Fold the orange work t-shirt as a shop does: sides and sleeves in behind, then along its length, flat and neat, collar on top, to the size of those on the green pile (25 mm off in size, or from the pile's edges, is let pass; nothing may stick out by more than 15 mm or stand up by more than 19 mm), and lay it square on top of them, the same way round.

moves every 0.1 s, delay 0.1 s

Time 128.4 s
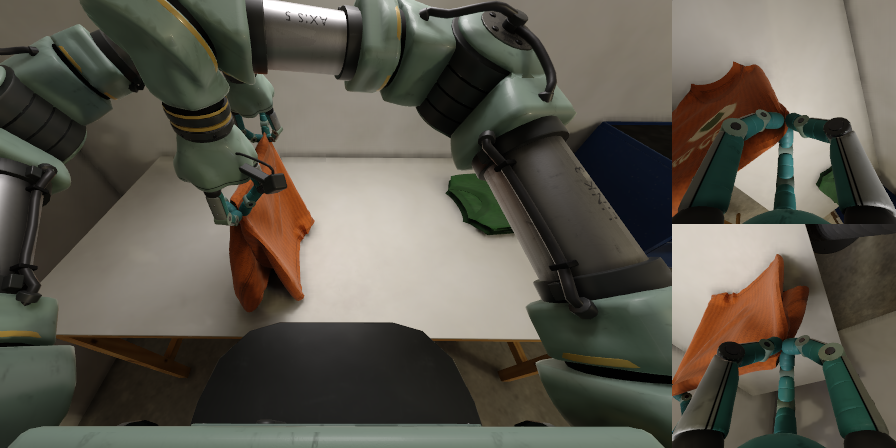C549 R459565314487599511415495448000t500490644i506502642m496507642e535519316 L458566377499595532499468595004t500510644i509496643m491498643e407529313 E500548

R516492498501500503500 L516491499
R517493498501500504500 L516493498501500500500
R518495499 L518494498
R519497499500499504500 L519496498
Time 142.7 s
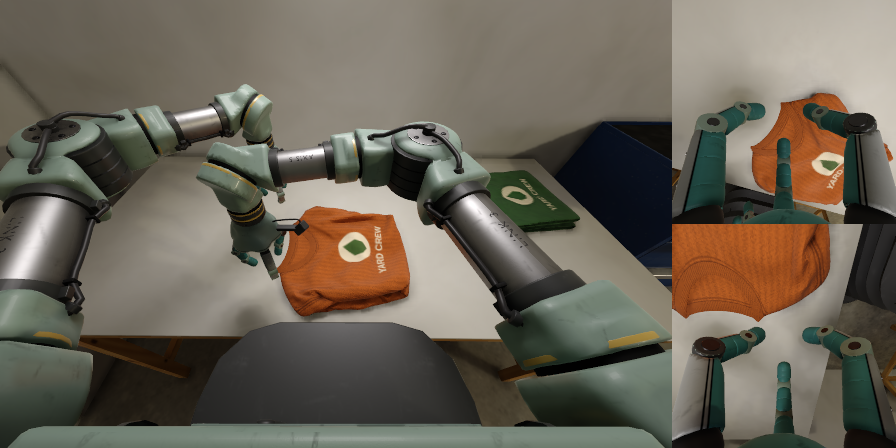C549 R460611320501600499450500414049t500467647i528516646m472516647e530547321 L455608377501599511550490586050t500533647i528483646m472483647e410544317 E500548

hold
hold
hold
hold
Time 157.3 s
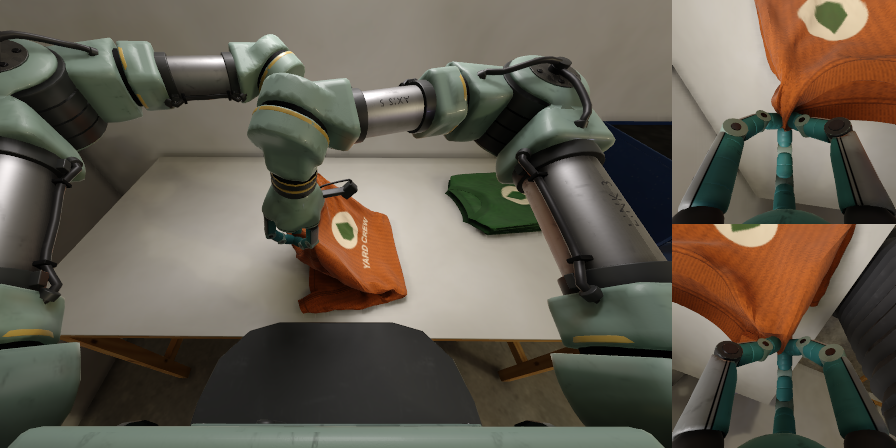C549 R479584316485598515482512402001t500488644i505505643m495504643e557528321 L479584367507597523526520405004t500511644i508496643m492497643e416523315 E500548

R510454496504499503500i481487484 L510454495505500498500
R510454496504500504500 L510454495505501498500
R510455495503500504500e515480490 L510454496506501498500
R510455496503500503500e515481490 L510455496505501498500t500482489
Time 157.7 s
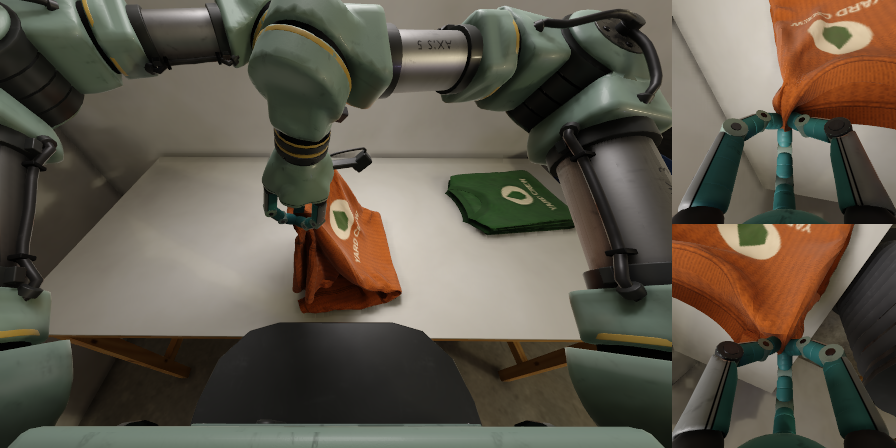C549 R482569316481596519483516403001t500488644i505505643m495504643e562518317 L482569366509596528526525407004t500511644i508496643m492497643e417514312 E500548

R510456496503499503500 L510456495505500499500
R510456496503499503500 L510456496505500499500
R510457496503499503500 L509456496505500499500
R509457495504499503500 L509457496505501498500
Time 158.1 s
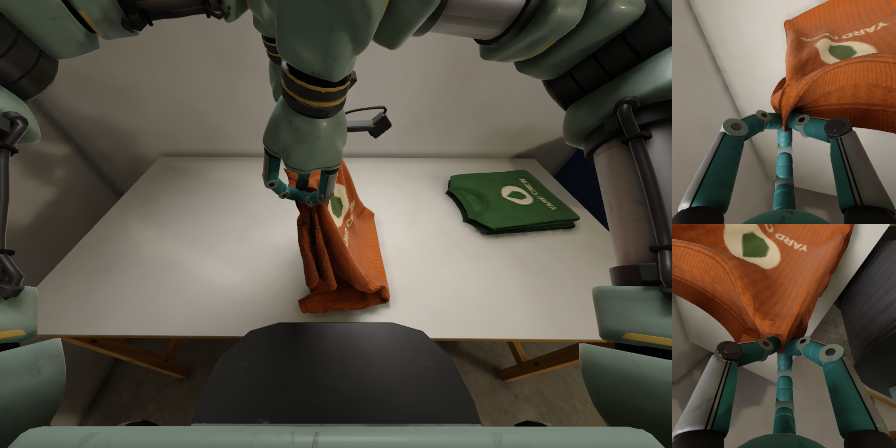C549 R485554315477595522483518403001t500488644i505505643m495504643e566511313 L486554365511594533526530408004t500511644i508496643m492497643e419507308 E500548

R509458496504499503500 L509458496505501498500
R509459496503499503500 L509459495505501498500
R509460496503499503500 L508460496505500499500
R508461496503499503500 L508461496505500499500
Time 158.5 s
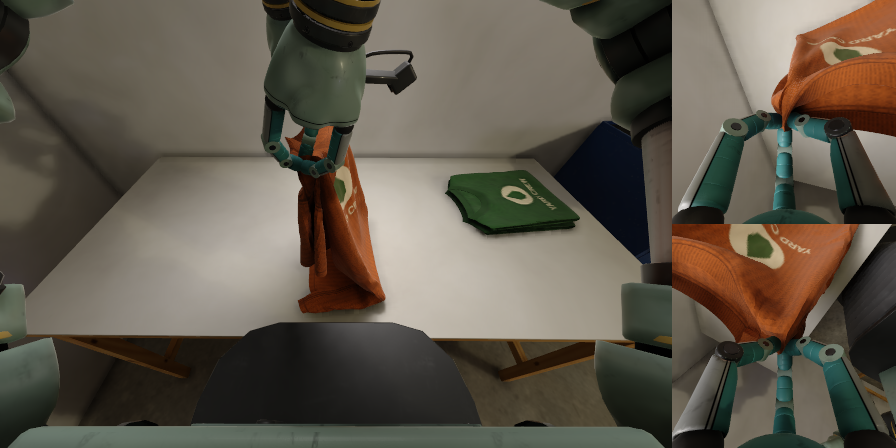C549 R488541314474593526483522404001t500488644i505505643m495504643e570504309 L488541364513591538525534410004t500511644i508496643m492497643e422500305 E500548

R508463496503499503500 L508463496505500499500
R507465496503499503500 L508465496504501499500
R507466497 L507466496504501499500
R507467497503500502500 L507467497504501499500
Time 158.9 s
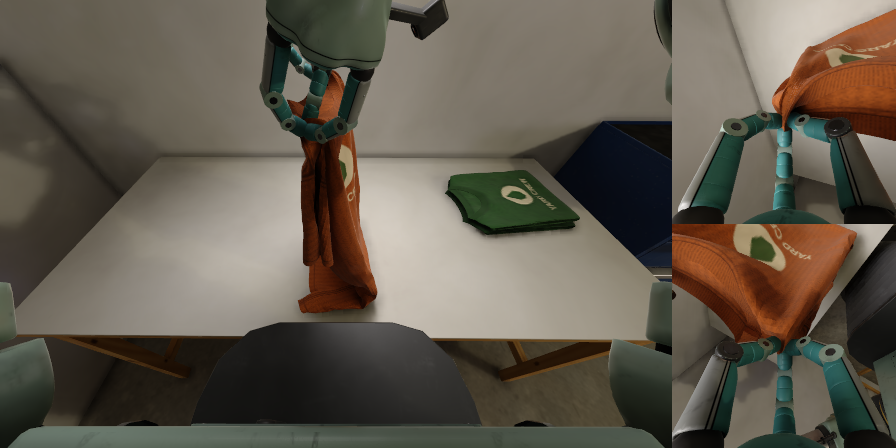C549 R491529313470591528484524404001t500488644i505505643m495504643e573498304 L491529364514589543526539411004t500511644i508496643m492497643e425495302 E500548

R506469497502500502500 L506469496
R506471496503499502500 L506471496503500499500
R506473497502499502500 L505473497503500498500
R505475497502499502500 L505475497503500499500
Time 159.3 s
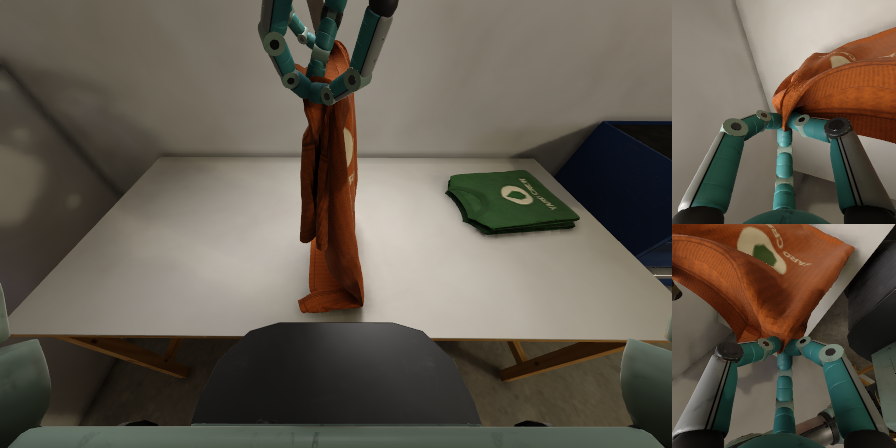C549 R493519313468590530483526405001t500488644i505505643m495504643e575494300 L493519363515587546525542413003t500511644i508496643m492497643e429490299 E500548

R505478498 L504478497503501499500
R503485498501500501500 L503484498
hold
hold
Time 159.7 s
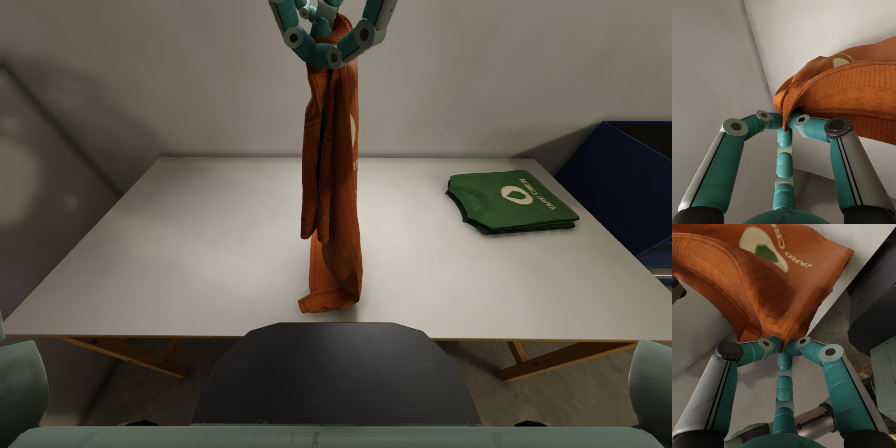C549 R494511313466589532484527405001t500488644i505505643m495504643e576491296 L495512363517586549525544414003t500511644i508496643m492497643e431488297 E500548

hold
hold
R500498498
hold
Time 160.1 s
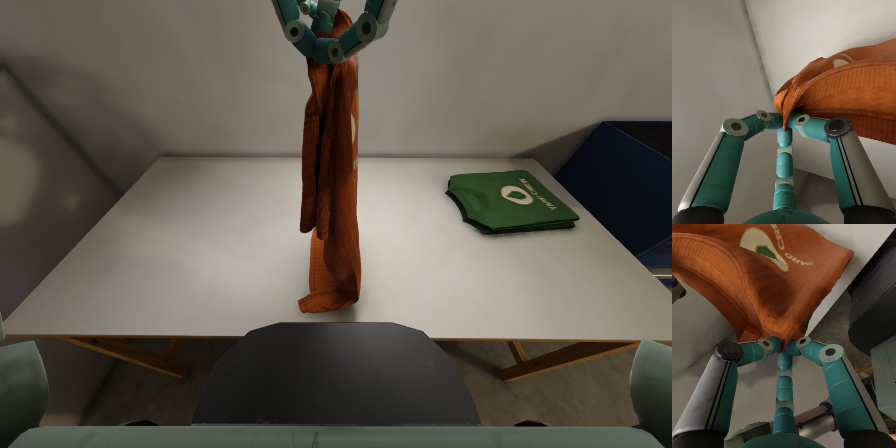C549 R494511313466589532483528405001t500488644i505505643m495504643e576490296 L495511363517586549525544414003t500511644i508496643m492497643e432487296 E500548

hold
R499498497
hold
hold
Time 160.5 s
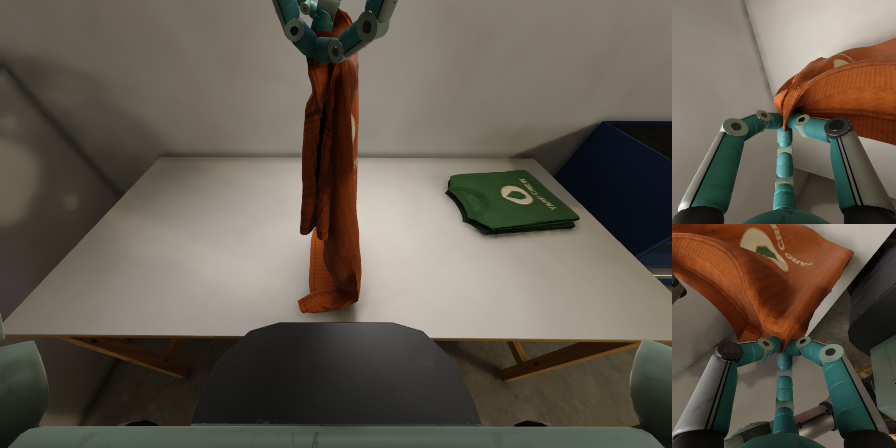C549 R494511313466589532483528405001t500488644i505505643m495504643e576490296 L495511363517586549525544414003t500511644i508496643m492497643e432487297 E500548

hold
hold
R500498499 L500497498
R500494499e500497502 L500493498e501498503
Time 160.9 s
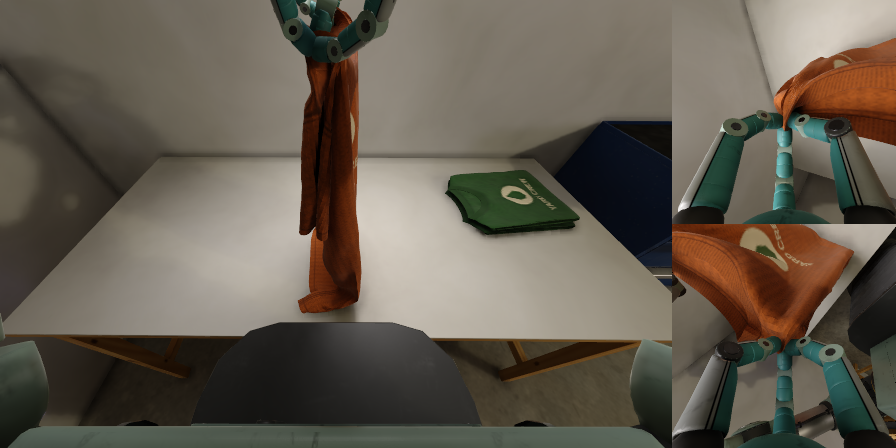C549 R494511312466589532483528405001t500488644i505505643m495504643e576490296 L495511363517586549525544414003t500511644i508496643m492497643e432487296 E500548

R500487499e500490502 L500487498e501491503
R500479498e500482502 L500479498e501483503
R500472498e500476501 L499472498e502477502
R500466498e499472499 L499466498e504473501
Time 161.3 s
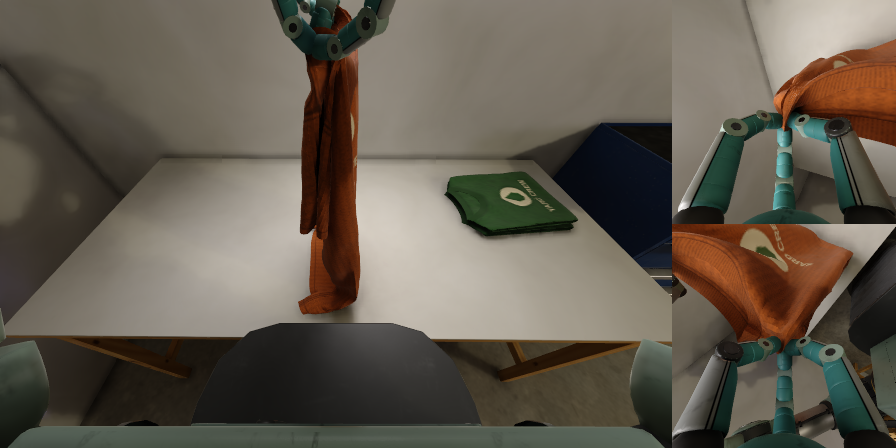C549 R494510312466589532483528405001t500488644i505505643m495504643e576490296 L495510363517586549525544414003t500511644i508496643m492497643e432487296 E500548

R500467498e499472500 L500467498e504472501
R500468498e499472500 L500468499e504472501
R500472499e500474502 L500472499e502474502
R500472499e500474502 L500472499e501474502
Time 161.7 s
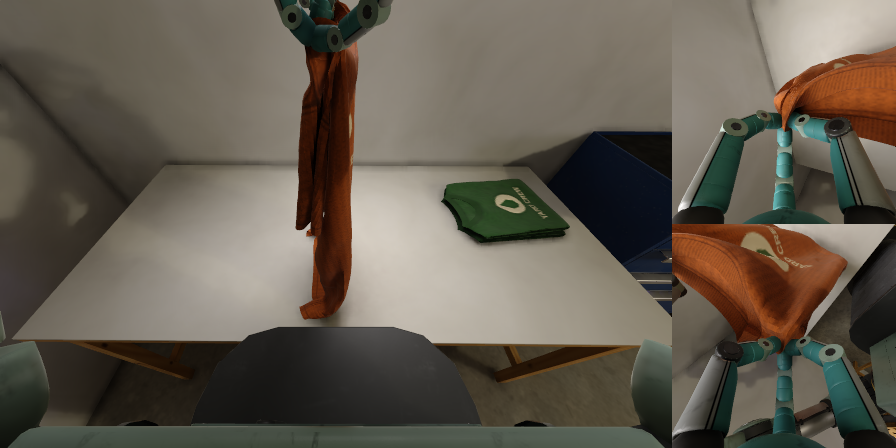C549 R494509312466589532483528405001t500488644i505505643m495504643e576489295 L495509363517586549525544414003t500511644i508496643m492497643e432487296 E500548

R500472499e500474502 L500472498e501474502
R500471498e500474501 L499471498e501474502
R500473498e500475502 L499472498e501475502
R500473498e500475502 L499472498e501475503
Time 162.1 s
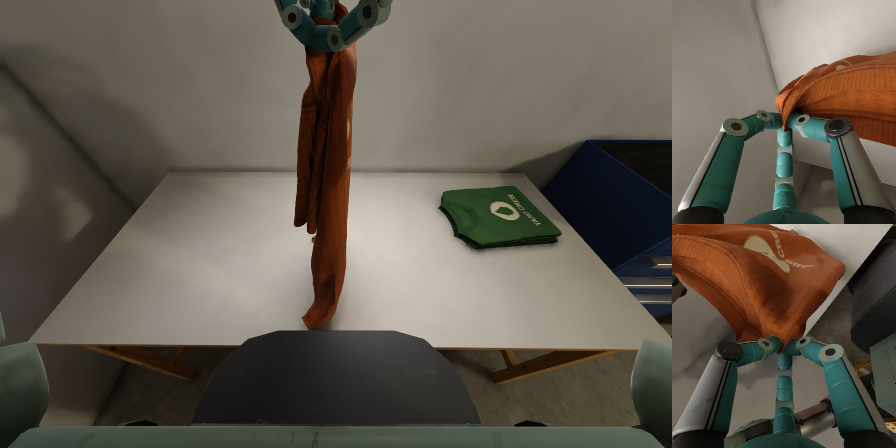C549 R494509312466589532483528405001t500488644i505505643m495504643e575489295 L495509363517586549525544414003t500511644i508496643m492497643e432487296 E500548

R499472498e500474502 L500472498e501475503
R500471499e500473502 L500471499e502474503
R500471499e500473502 L500471499e502474502
R500472498e500474502 L500472499e502474502
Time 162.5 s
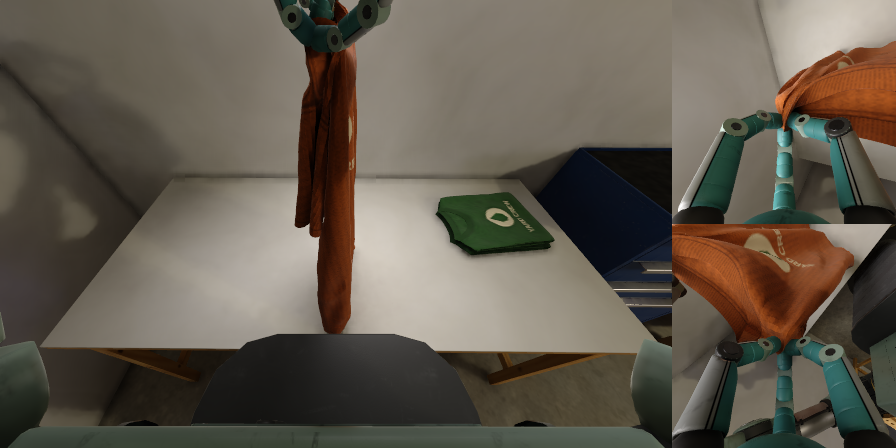C549 R494509312466589532483528405001t500488644i505505643m495504643e575489295 L495509363517586549525544414003t500511644i508496643m492497643e432487296 E500548

R500474498e501475502 L500474498e500475503
R500478498e501478504 L500478498e498477504
R500484498e501484505 L499484498e498483504
Re501492504
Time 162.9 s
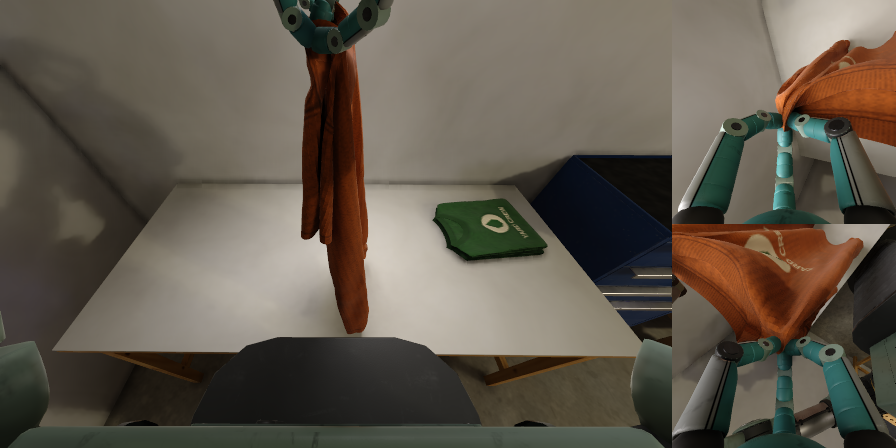C549 R494509312466589532483528405001t500488644i505505643m495504643e576490295 L495510363517586549525544414003t500511644i508496643m492497643e432487296 E500548

hold
hold
hold
hold
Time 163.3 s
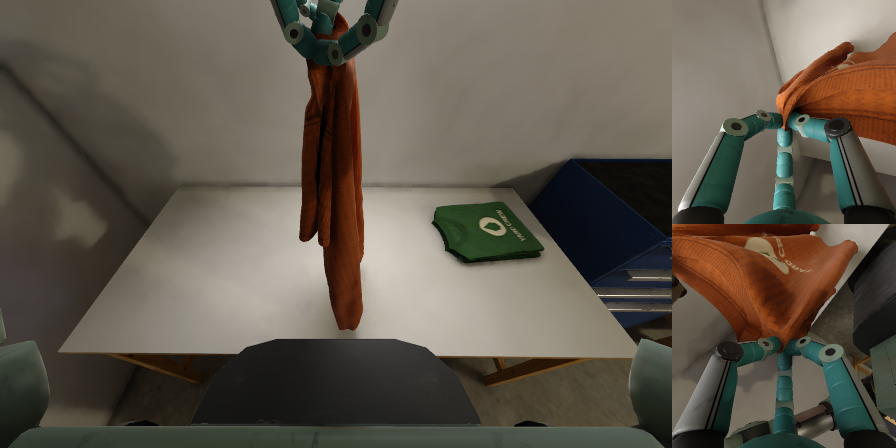C549 R494511312466589532483528405001t500488644i505505643m495504643e576491296 L495511363517586549525544414003t500511644i508496643m492497643e431488297 E500548

hold
R499498498
hold
L500498498
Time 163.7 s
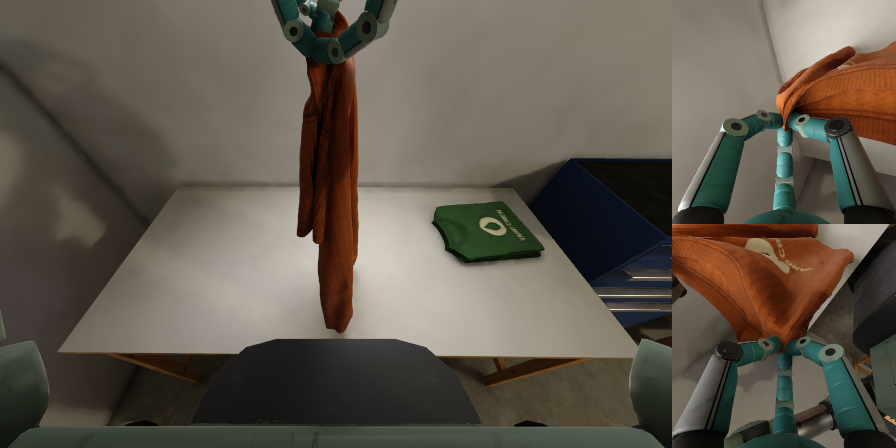C549 R494511312466589532483528405001t500488644i505505643m495504643e576490296 L495511363517586549525544414003t500511644i508496643m492497643e431488297 E500548

hold
hold
hold
hold
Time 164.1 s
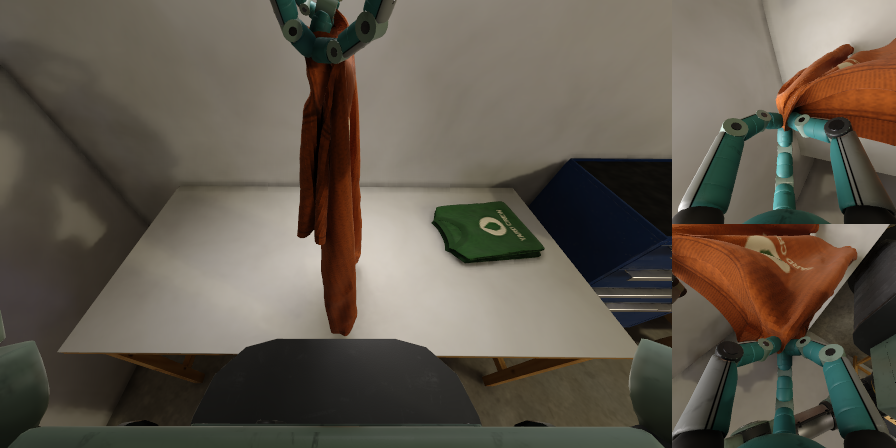C549 R494511312466589532483528405001t500488644i505505643m495504643e576490296 L495511363517586549525544414003t500511644i508496643m492497643e431488296 E500548

hold
hold
hold
hold
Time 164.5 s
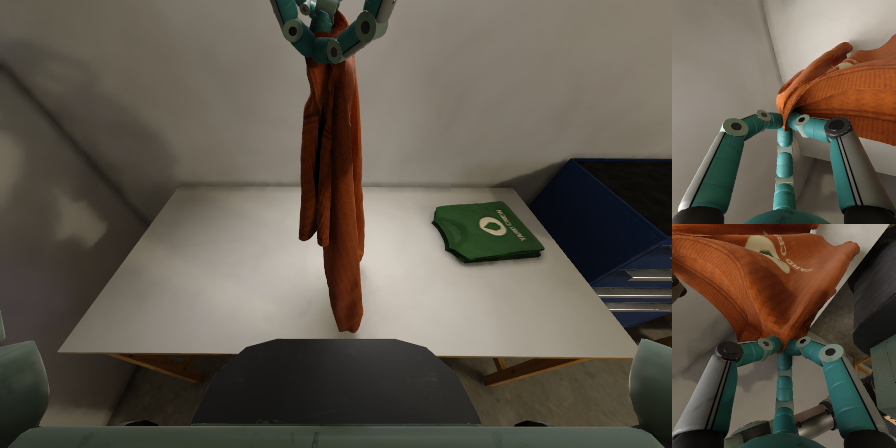C549 R494511312466589532483528405001t500488644i505505643m495504643e576490296 L495511363517586549525544414003t500511644i508496643m492497643e431488297 E500548

hold
hold
hold
hold
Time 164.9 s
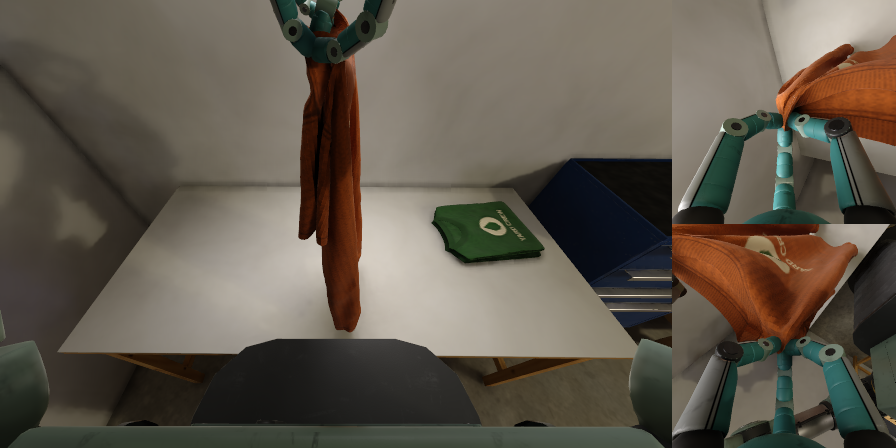C549 R494511312466589532483528405001t500488644i505505643m495504643e576490296 L495511363517586549525544414003t500511644i508496643m492497643e431488296 E500548

hold
hold
hold
hold
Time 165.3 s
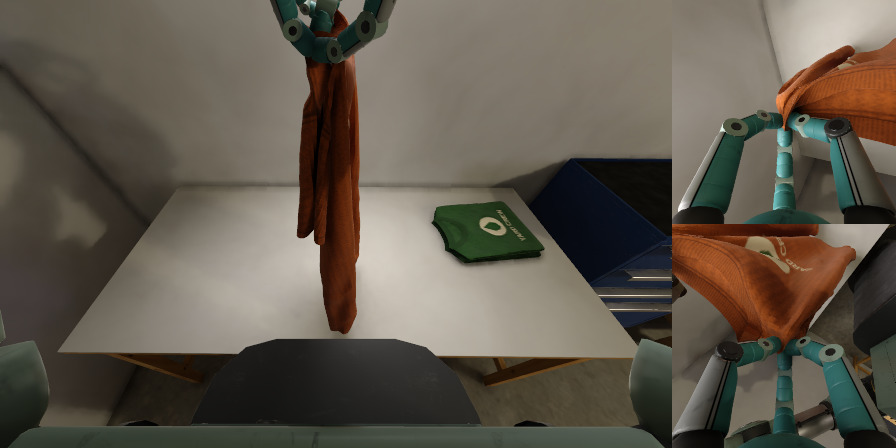C549 R494511312466589532483528405001t500488644i505505643m495504643e576490296 L495511363517586549525544414003t500511644i508496643m492497643e431488296 E500548

hold
hold
hold
hold
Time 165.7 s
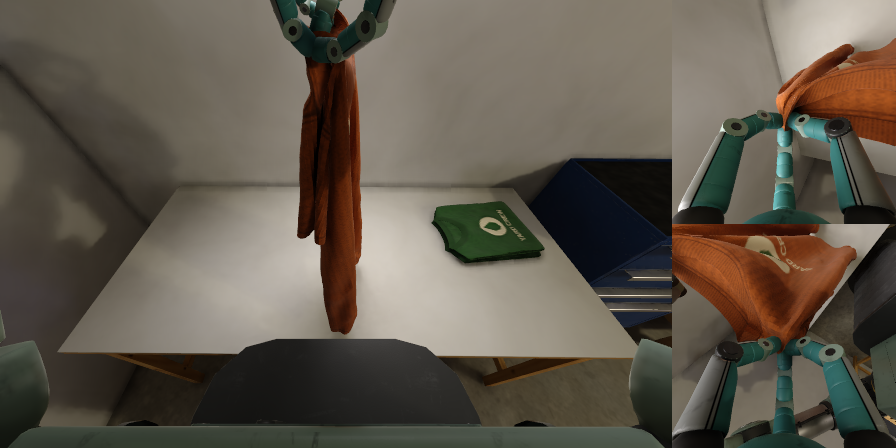C549 R494511312466589532483528405001t500488644i505505643m495504643e576490296 L495511363517586549525544414003t500511644i508496643m492497643e431488296 E500548

hold
hold
hold
hold
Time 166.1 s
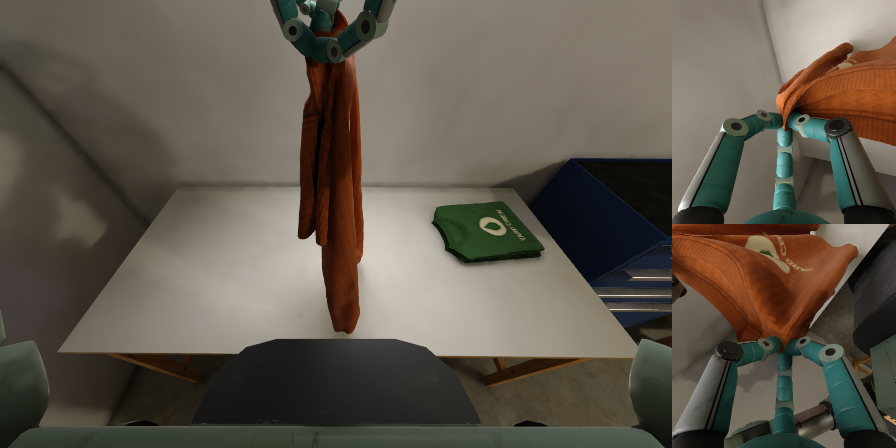C549 R494511312466589532483528405001t500488644i505505643m495504643e576490296 L495511363517586549525544414003t500511644i508496643m492497643e431488296 E500548

hold
hold
hold
hold
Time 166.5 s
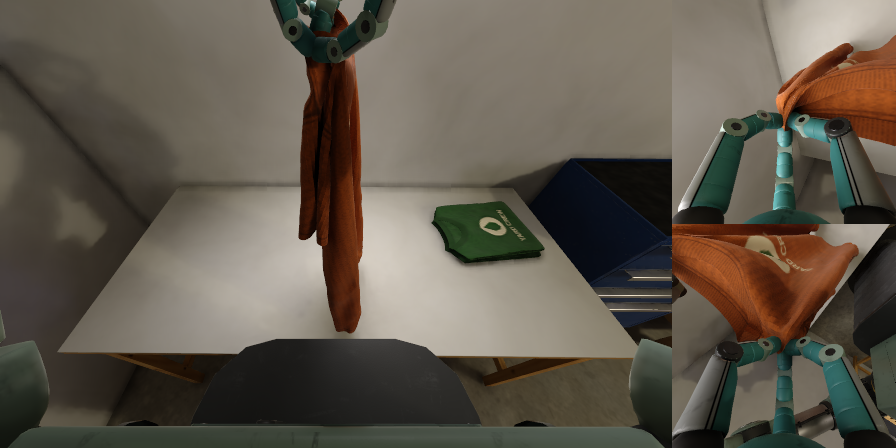C549 R494511312466589532483528405001t500488644i505505643m495504643e576490296 L495511363517586549525544414003t500511644i508496643m492497643e431488296 E500548

hold
hold
hold
hold
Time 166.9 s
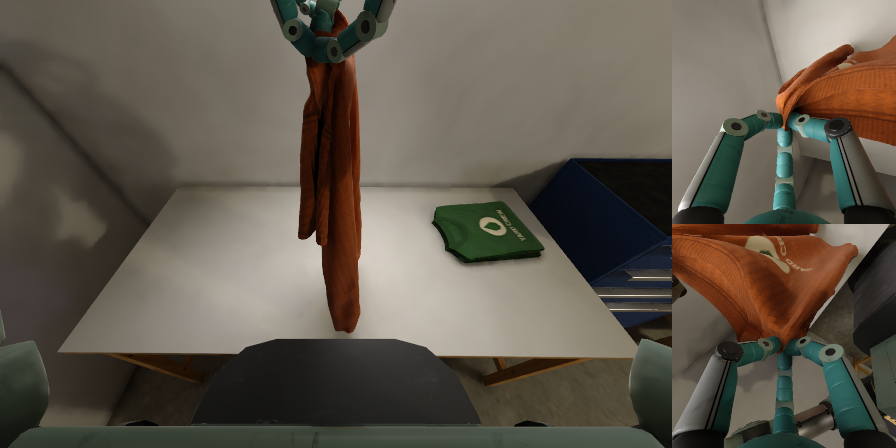C549 R494511312466589532483528405001t500488644i505505643m495504643e576490296 L495511363517586549525544414003t500511644i508496643m492497643e431488296 E500548

hold
R505496499503495498500 L494495498499495496500
R511493500506490496500 L488492497498490492500
R515491500507486495500 L483490496497486490500
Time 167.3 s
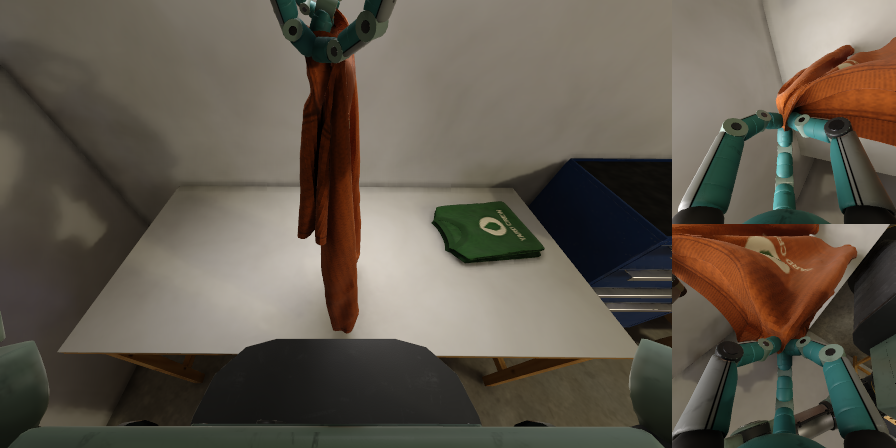C549 R494511312466588532484528405001t500488644i505505643m495504643e576490296 L495511363517586549526544414003t500511644i508496643m492497643e431488296 E500548

R516491500508485494500 L482490495496484489500
R516491502508484494500i481487484 L482490495495484489500
R517491503508484493500 L482490494495483489500
R517491505508484493500 L481491494495483489500
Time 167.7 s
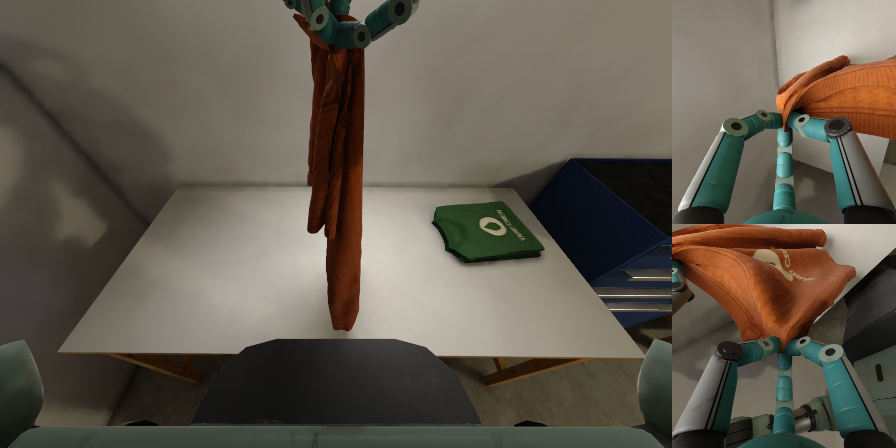C549 R499508313466588534502537407001t500488644i505505643m494504643e581490293 L489508362519586548545536418003t500511644i508497643m492497643e427487295 E500548

R517491506508484493500 L482492492495483489500
R516494507508483493500 L482494491494482489500
R516496508508483492500m521487483 L482496489494482488500
R516498509508483492500 L482497489494482488500
